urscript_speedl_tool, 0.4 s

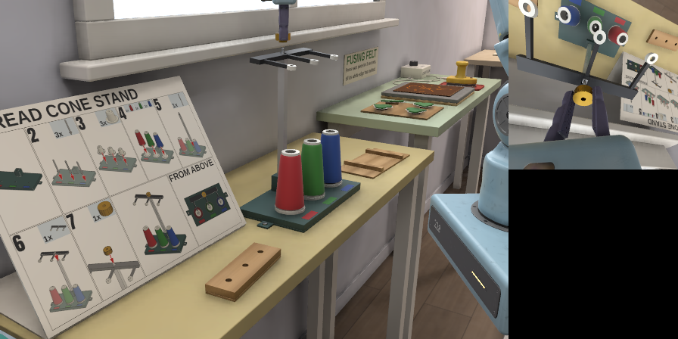R 55 83 1035, 0 100 -1, -3 -1 -100, 27. Camera 420, 0 32 95, 100 1 0

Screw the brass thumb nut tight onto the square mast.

speedl(in_tool([0.000, -0.001, 0.028, 0.00, -0.02, 0.00]), a=5)
rq_move(255)
